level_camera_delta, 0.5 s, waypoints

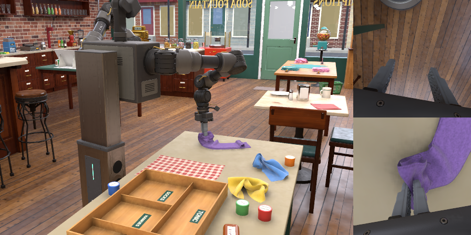R 154 602 1852, 7 99 -12, 53 -14 -84, 7. L -255 409 2156, 0 100 0, -86 0 52, 59. Base. Camera 657, 0 26 96, 100 0 0

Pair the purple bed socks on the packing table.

R491486516513500509498 L500500500 B500500500
